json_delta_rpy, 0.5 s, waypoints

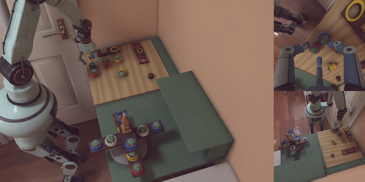R 283 250 99, 0 -1 -100, 94 33 0, 55, tips 0 -36 147, 30 18 146, -30 17 147. Base. Camera 473 -900 1130, 4 65 -76, 99 -11 -4

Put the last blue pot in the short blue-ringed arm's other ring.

{"arm": {"position": {"x": -0.4, "y": 26.4, "z": -10.4}, "rotation": {"roll": 0.7, "pitch": -0.1, "yaw": 0.4}, "grip": 0.39, "thumb": {"thumb_x": 0.0, "thumb_y": -0.2, "thumb_z": 0.1}, "index": {"index_x": 0.3, "index_y": -0.3, "index_z": -0.1}, "middle": {"middle_x": -0.2, "middle_y": 0.2, "middle_z": 0.1}}}
